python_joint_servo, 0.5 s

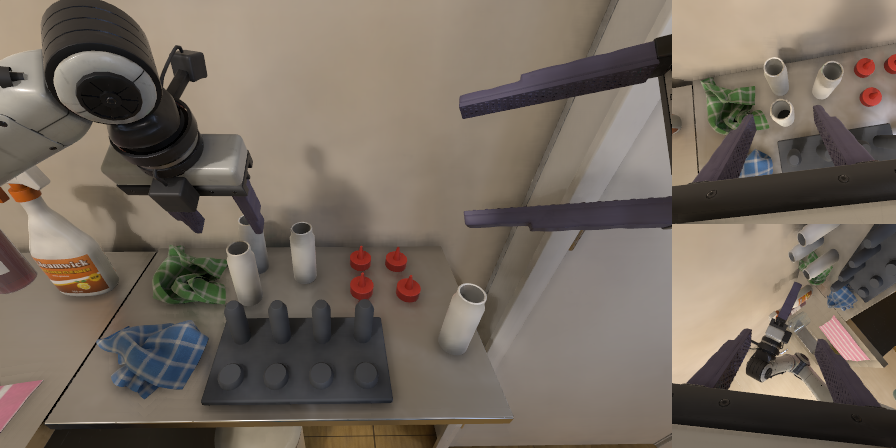R joints 49 32 7 128 98 -95 -47, 390 -116 1267, 35 88 -33, -71 1 -71, 85. L joints 85 38 -61 113 69 -105 -115, 514 157 1109, 47 -1 -88, -2 -100 0, 77. Torso joints 395. Base. Head 0 37. Camera 157 0 1378, 80 0 -60, 0 -100 0
right.servo_j([0.853, 0.556, 0.124, 2.242, 1.705, -1.650, -0.827])
right.gripper.move(0.085)
left.servo_j([1.488, 0.657, -1.072, 1.970, 1.197, -1.835, -2.010])
left.gripper.move(0.077)
torso.move(0.395)
base.move(0.000, 0.000, 0.000)
head.move(0.001, 0.648)

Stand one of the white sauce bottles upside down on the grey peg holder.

right.servo_j([0.844, 0.555, 0.127, 2.246, 1.704, -1.649, -0.830])
left.servo_j([1.455, 0.686, -1.177, 1.943, 1.136, -1.714, -2.017])
torso.move(0.397)
